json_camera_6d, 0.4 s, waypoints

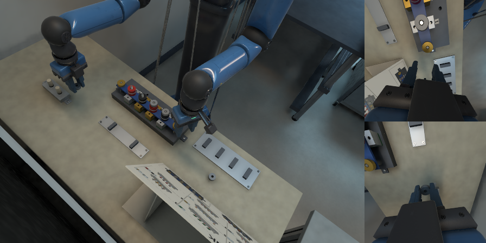R -368 -125 828, -14 53 84, -58 64 -50, 24. L 8 26 782, -13 52 84, 89 -31 34, 39. Base. Camera 1588, 13 -53 -84
{"right": {"position": [-0.368, -0.125, 0.828], "rotation": [0.803, 0.553, -0.221, -0.580, 0.641, -0.503], "gripper": 0.024}, "left": {"position": [0.008, 0.026, 0.782], "rotation": [-0.441, -0.791, 0.424, 0.888, -0.314, 0.337], "gripper": 0.039}, "base": [0.000, 0.000, 0.000]}

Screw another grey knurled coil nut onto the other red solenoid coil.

{"right": {"position": [-0.297, -0.143, 0.818], "rotation": [0.987, -0.005, 0.158, 0.089, 0.846, -0.526], "gripper": 0.015}, "left": {"position": [0.060, 0.084, 0.771], "rotation": [-0.917, -0.385, 0.100, 0.376, -0.756, 0.536], "gripper": 0.039}, "base": [0.000, 0.000, 0.001]}
